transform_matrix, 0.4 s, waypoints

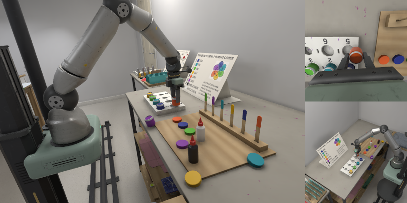R 552 130 74, 0 0 -100, 6 -100 0, 43. Base. Camera 208 -686 383, 24 91 -33, 95 -29 -11
matrix: 0.998 0.065 -0.004 0.552 0.065 -0.998 -0.001 0.130 -0.004 0.001 -1.000 0.074; gripper: 0.043
base: 0.000 0.000 0.000

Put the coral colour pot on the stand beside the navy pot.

matrix: 0.998 0.066 -0.001 0.551 0.066 -0.998 0.001 0.158 -0.001 -0.001 -1.000 0.066; gripper: 0.030
